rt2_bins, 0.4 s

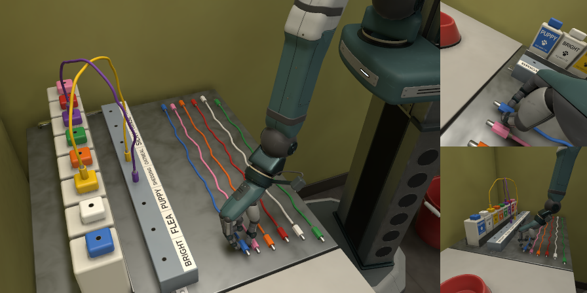R 498 361 29, -7 31 -95, 97 24 0, 4, tips 15 32 124, 16 59 125, 7 44 67. Base. Camera 636 862 726, -13 -76 -64, -99 16 1

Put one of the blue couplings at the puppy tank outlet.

0 131 128 147 126 125 132 255 129 135 126 130 121 126 128 128 126 128 128 128
